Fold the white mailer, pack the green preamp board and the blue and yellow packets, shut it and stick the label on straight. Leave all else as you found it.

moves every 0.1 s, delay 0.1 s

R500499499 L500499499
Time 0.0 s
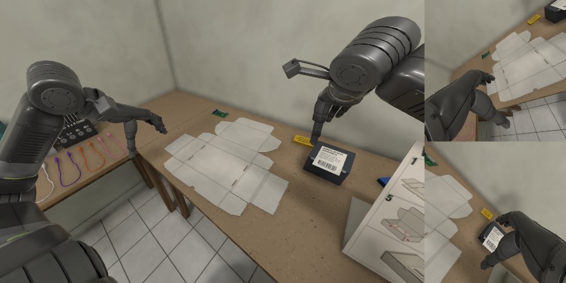C540 R569563336500600500552500586096t515488623i521606624m504606625r487607622l472604602e603541255 L451565336500600500448500414096t515512623i521394624m504394625r487393622l472396602e382565291 E531532

hold
L501499499
L502500499500500499500
L503501500
L503502501499499498500e502506502
L504502502498499497500e504506504
L505503503498499497500e504507504
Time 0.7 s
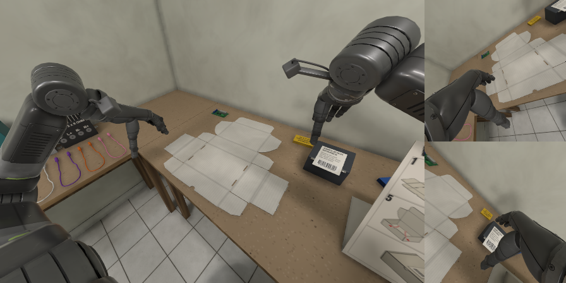C540 R569563336500600500552500586096t515488623i521606624m504606625r487607622l472604602e602541255 L452566337502600499449500414096t515512623i521394624m504394625r487393622l472396602e382566291 E531532

L507504504498500497500e504506504
R501499498 L508505504498500496500e505509505
L510505505498499495500e506510506
L512506505498499495500e507511507
L514505506497500495500e508510509
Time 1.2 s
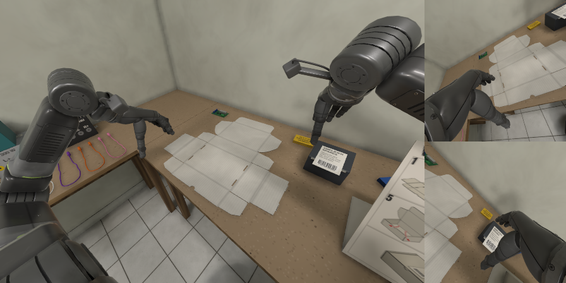C540 R569563336500600500552500586096t515488623i521606624m504606625r487607622l472604602e603541255 L456569340509599495450500414096t515512623i521394624m504394625r487393622l472396602e385570293 E531532

L516506505497501495500e510510510
L519506506497501495500e512510512
L521506506498501496500e512509513
L523505506498502496500e513508514
L526505505498503496500e515507516
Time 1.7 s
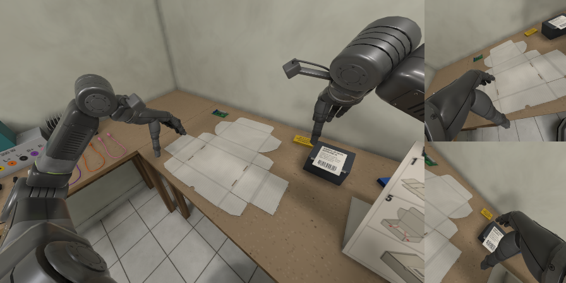C540 R569563336500600500552500585096t515488623i521606624m504606625r487607622l472604602e603541255 L465573343516598489448499414096t515512623i521394624m504394625r487393622l472396602e390574299 E531532

L528503505498503496500e516505517
L529503504498503497500e517504518
L530502503498503498500e518501518
L532501502499503499500e517499518
L532500502500504499500e518495518
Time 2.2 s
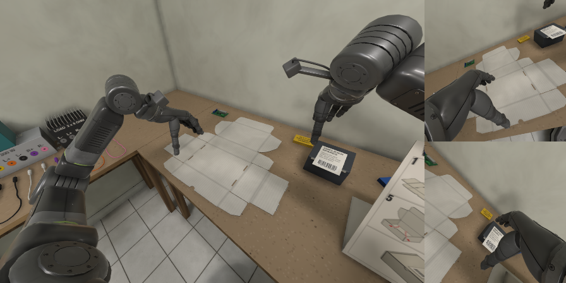C540 R569563336500600500552500586096t515488623i521606624m504606625r487607622l472604602e602541255 L479575346520597484444498417096t515512623i521394624m504394625r487393622l472396602e397576307 E531532

L532499502500504500500e519494519
L530499501501503501500e518491518
L529498500502503502500e516488516
L527497500502503502500e515485515
L526496500503503503500e516484515
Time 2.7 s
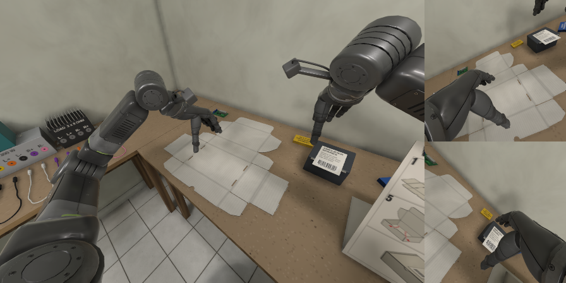C540 R569563336500600500552500585096t515488623i521606624m504606625r487607622l472604602e602541255 L494575347517597484439498421096t515512623i521394624m504394625r487393622l472396602e407572317 E531532

L523497500503502503500e514483513
L521497501504502503500e513482511
L519497501504502504500e512481510
L516496501504501504500e512481509
L514496502504500504500e511482508
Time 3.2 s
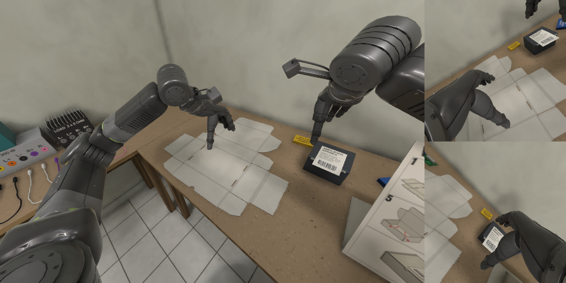C540 R569563336500600500552500585096t515488623i521606624m504606625r487607622l472604602e602541255 L505574348510599489436498424096t515512623i521394624m504394625r487393622l472396602e414563323 E531532

L511496502505500504500e509482506
L509497502505500504500e506482504
L507496502504500504500e505482503
L506496502503500503500e506486503
L505497502503499503500e506489503
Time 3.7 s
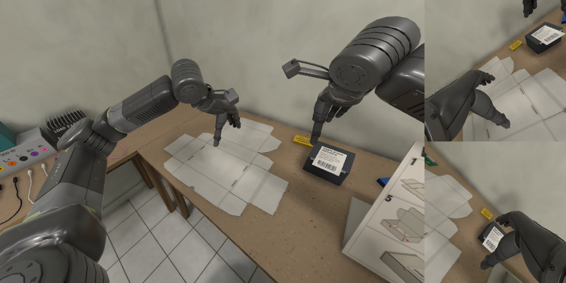C540 R569563336500600500552500586096t515488623i521606624m504606625r487607622l472604602e602541255 L509573350503600496436499423096t515512623i521394624m504394625r487393622l472396602e418554326 E531532

L503497502503499502500e505492502
L502497502503500502500
L501497501502500501500e501494500
Le501494500
hold
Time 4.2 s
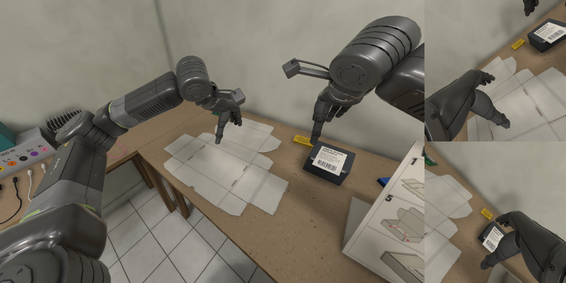C540 R569563336500600500552500586096t515488623i521606624m504606625r487607622l472604602e602541255 L510572352500600500436500423096t515512623i521394624m504394625r487393622l472396602e420550327 E531532

hold
hold
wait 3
L501498498
L501498497
hold
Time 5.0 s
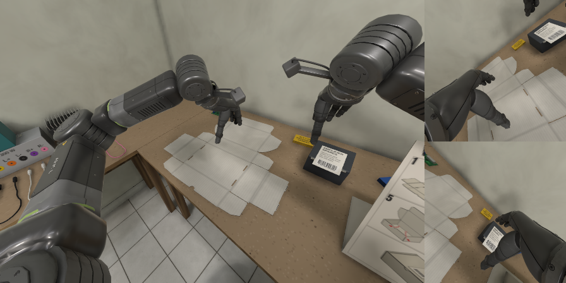C540 R568563335500600500552500586096t515488623i521606624m504606625r487607622l472604602e602540255 L510572351500600500436500423096t515512623i521394624m504394625r487393622l472396602e420548327 E531532

hold
hold
B499502499
B497508498
B495516496
B492525493
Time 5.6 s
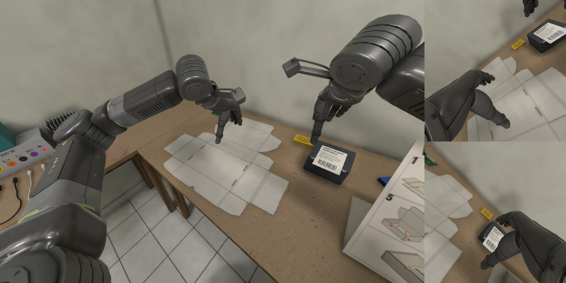C540 R568563335500600500552500585096t515488623i521606624m504606625r487607622l472604602e601540255 L510572351500600500436500423096t515512623i521394624m504394625r487393622l472396602e419548327 E531532

B489533491
B486540489
B485546487
B483552485
B482557484
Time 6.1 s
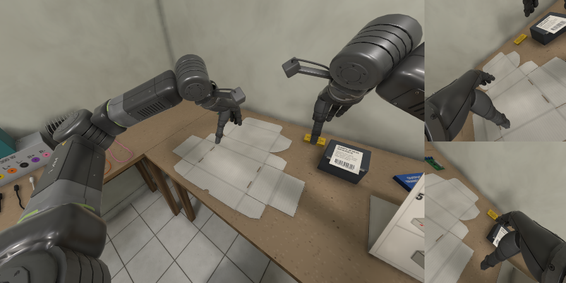C540 R568563335500600500552500586096t515488623i521606624m504606625r487607622l472604602e602540255 L510572351500600500436500423096t515512623i521394624m504394625r487393622l472396602e419548327 E531532

B481561483
B480562482
B479564482
B479563482
B480563482
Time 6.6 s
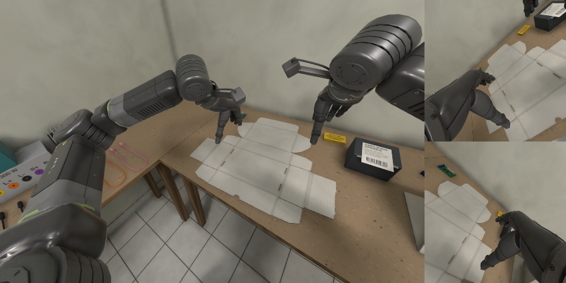C540 R568563335500600500552500586096t515488623i521606624m504606625r487607622l472604602e602540255 L510572351500600500436500423096t515512623i521394624m504394625r487393622l472396602e420548327 E531532

B480561483
B481558484
B483552485
B485547487
B487540489
